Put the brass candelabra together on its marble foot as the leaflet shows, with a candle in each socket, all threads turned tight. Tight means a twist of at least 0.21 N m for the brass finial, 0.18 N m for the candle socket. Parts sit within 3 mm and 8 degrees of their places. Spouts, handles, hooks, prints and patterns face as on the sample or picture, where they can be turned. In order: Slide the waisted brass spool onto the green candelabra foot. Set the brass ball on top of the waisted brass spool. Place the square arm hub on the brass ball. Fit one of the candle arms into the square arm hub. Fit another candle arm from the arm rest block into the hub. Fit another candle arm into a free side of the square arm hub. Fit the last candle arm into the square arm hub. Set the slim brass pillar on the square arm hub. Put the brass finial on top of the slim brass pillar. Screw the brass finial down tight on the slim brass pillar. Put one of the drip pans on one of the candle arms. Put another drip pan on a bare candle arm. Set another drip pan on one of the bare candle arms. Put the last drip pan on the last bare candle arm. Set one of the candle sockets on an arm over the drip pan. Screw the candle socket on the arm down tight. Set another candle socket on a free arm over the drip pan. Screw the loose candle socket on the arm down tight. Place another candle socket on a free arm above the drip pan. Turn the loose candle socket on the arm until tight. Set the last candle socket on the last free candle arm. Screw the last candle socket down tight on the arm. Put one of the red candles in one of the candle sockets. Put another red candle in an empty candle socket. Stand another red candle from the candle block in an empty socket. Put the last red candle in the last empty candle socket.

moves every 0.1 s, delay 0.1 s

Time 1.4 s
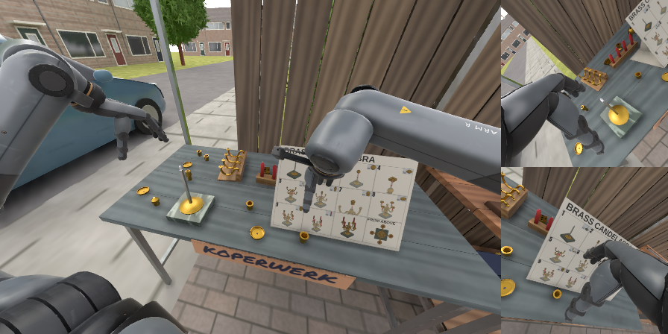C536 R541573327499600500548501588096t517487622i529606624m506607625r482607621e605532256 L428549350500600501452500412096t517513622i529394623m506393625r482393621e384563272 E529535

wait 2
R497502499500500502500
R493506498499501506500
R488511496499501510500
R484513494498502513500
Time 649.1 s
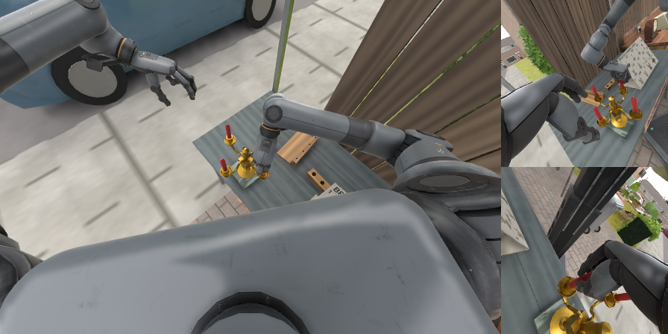C566 R515637314498600502467501406012t517532624i525558625m506562624r486543556e597580296 L445591353524595479404520481067t517495624i527412625m506412625r487459567e387537278 E489566

Rt500498500i500502500m500502500
Rt500495500i501507500m500506500r500499502
Rt500489500i501514500m500513500r500499505
Ri502516499m500511500r500498506
Ri501509500m500505500r500498506
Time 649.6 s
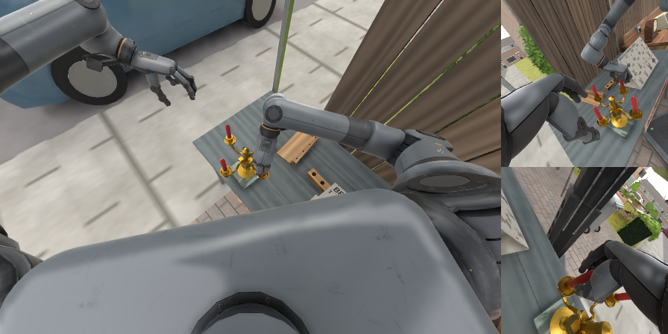C566 R515637314498600502467501406030t517524623i526569625m506572624r487541559e597580296 L445591353524595479404520481067t517495624i527412625m506412625r487459567e387537278 E489566

Ri500502500m500499500r500499505
Rr500500504
Ri500498500
hold
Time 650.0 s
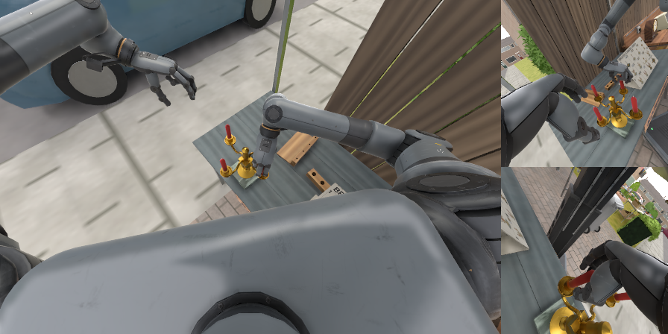C566 R515637314498600502467501406037t517520623i526574624m506573624r487540566e597580296 L445591353524595479404520481067t517495624i527412625m506412625r487459567e387537278 E489566

hold
R500493500
R500484500
R500477499
R501473499
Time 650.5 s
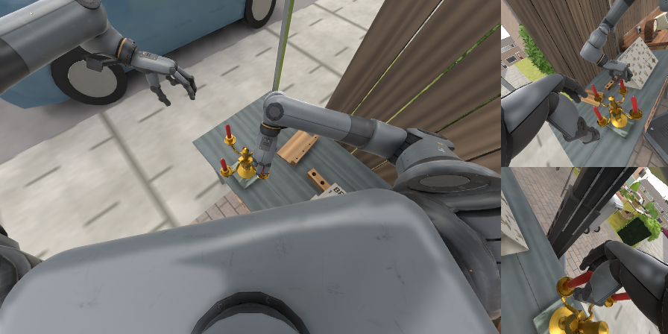C566 R514634314498600502467501406037t517520623i526573624m506573624r487540566e597579297 L445591353524595479404520481067t517495624i527412625m506412625r487459567e387537278 E489566

R501470500
R501469503
R504465510
R507462518
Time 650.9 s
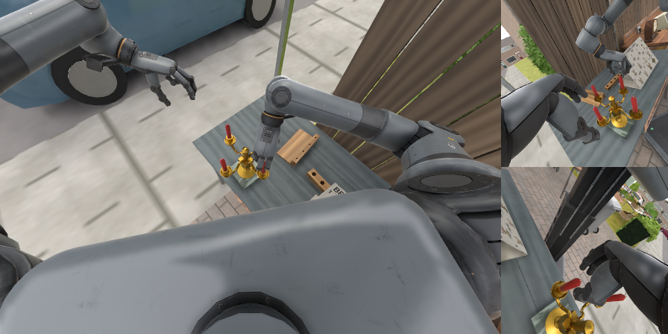C566 R515621314498600503467502406037t517520623i526573624m506573624r487540566e599575299 L445591353524595479404520481067t517495624i527412625m506412625r487459567e387537278 E489566

R508461523
R507463523
R506469517
R504477511e501483508
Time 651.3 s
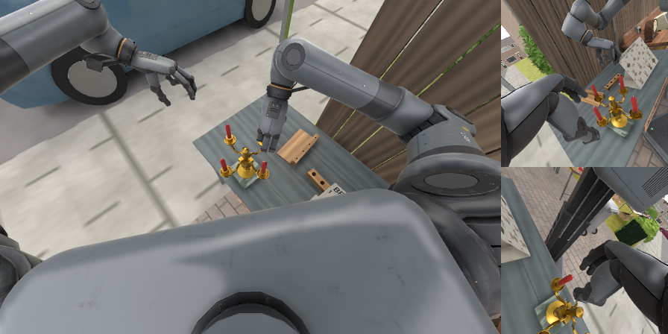C566 R518605323498600502467502406037t517520623i526573624m506573624r487540566e599568303 L445591353524595479404520481067t517495624i527412625m506412625r487459567e387537278 E489566

R502487505e501486506
hold
R500500500
hold
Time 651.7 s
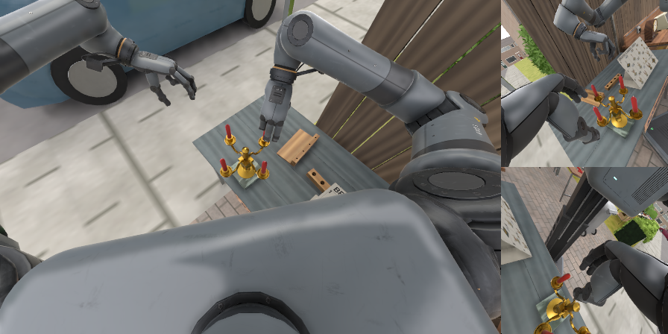C566 R519598326498600502467501405037t517520623i526573624m506573624r487540566e599563305 L445590353524595479404520481067t517495624i527412625m506412625r487459567e387536278 E489566

R499501499
R497505493499500500500
R495511487499500499500
R493521482499500499500
R492531479498500499500
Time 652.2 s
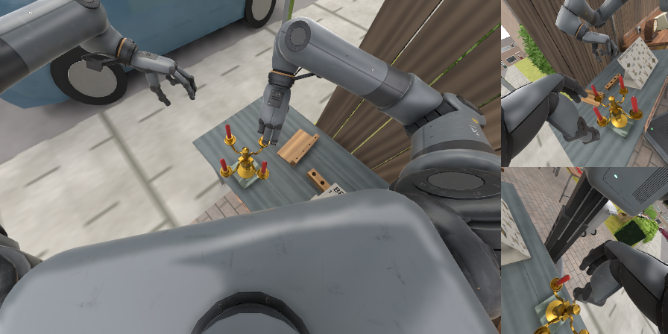C566 R518601323499600501467501405037t517520623i526573624m506573624r487540566e599564305 L445591353524595479404520481067t517495624i527412625m506412625r487459567e387536278 E489566

R493536480498500499500
R494536483499500499500
R496531490
R498523495500500500500
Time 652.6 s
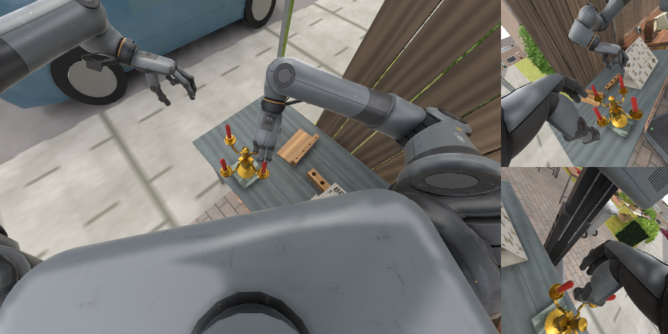C566 R515615315500600499467499406037t517520623i526573624m506573624r487540566e598571302 L445590353524595479404520481067t517495624i527412625m506412625r487459567e387536278 E489566

R500512498
R500503499
hold
hold
R500510500500499499500
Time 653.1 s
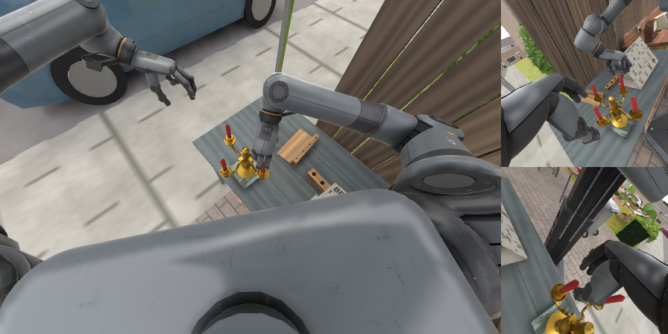C566 R514621314500600499467499406037t517520623i526573624m506573624r487540566e597573301 L445591353524595479404520481067t517495624i527412625m506412625r487459567e387536278 E489566

R500521500
R499526500
R499527500
R500525500
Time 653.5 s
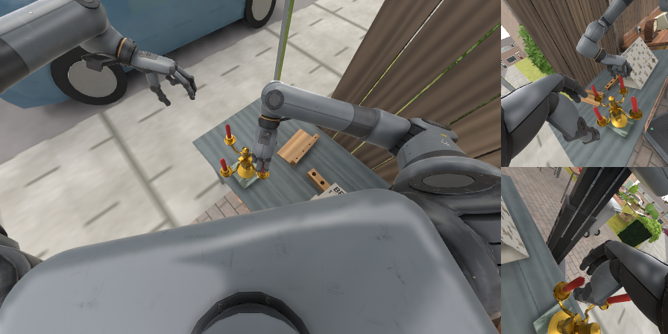C566 R514628314501600499468499405037t517520623i526573624m506573624r487540566e596576300 L445591353524595479404520481067t517495624i527412625m506412625r487459567e387536278 E489566

R501521499
R501512499
R500504500
hold
